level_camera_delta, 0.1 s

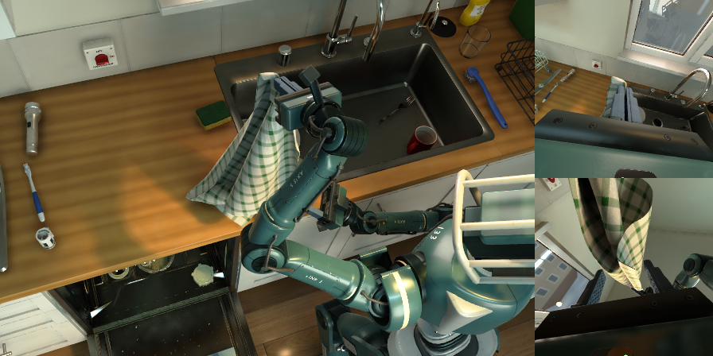R 200 1148 602, -85 -50 16, -18 -1 -98, 68. L 100 772 631, -42 41 81, 89 5 44, 2. Camera 2241, 8 87 48, 100 -9 0

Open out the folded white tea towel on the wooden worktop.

R487491503500500500500 L500500500500500500498
